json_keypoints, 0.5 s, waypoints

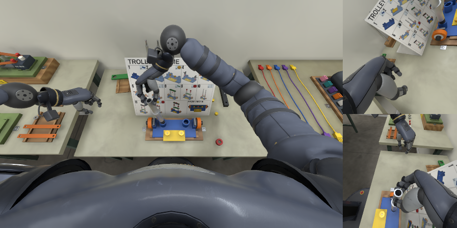R 365 83 222, -51 -7 -86, 26 94 -24, 16, tips 16 29 124, 24 60 125, 6 61 125, -10 43 56, -22 42 51. L 380 349 143, 0 0 -100, -76 64 0, 17, tips 15 -25 124, 15 -69 126, 6 -44 74, -10 -40 66, -22 -39 59. Base. Head 0 63. Camera 113 0 610, 45 0 -89, 0 -100 0
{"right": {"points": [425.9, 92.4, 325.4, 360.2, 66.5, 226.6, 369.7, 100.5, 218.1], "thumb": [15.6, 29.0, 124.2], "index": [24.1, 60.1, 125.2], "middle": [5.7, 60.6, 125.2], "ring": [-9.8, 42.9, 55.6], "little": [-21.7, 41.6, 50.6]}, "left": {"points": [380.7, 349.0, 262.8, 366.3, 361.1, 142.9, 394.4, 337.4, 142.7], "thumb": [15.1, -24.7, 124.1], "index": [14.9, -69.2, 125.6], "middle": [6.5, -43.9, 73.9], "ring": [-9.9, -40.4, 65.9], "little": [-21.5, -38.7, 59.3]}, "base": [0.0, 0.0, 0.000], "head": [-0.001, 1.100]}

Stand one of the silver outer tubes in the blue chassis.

{"right": {"points": [420.2, 74.5, 327.2, 358.5, 62.7, 224.4, 364.3, 83.2, 220.8], "thumb": [17.2, 43.0, 120.2], "index": [22.8, 52.5, 122.5], "middle": [6.1, 54.5, 122.2], "ring": [-10.0, 42.7, 55.7], "little": [-21.0, 40.8, 51.3]}, "left": {"points": [380.5, 348.8, 262.9, 365.9, 361.1, 143.0, 394.4, 337.1, 142.9], "thumb": [15.2, -24.7, 124.1], "index": [15.2, -69.3, 125.4], "middle": [6.4, -43.9, 73.9], "ring": [-9.9, -40.4, 65.3], "little": [-21.0, -38.8, 58.5]}}
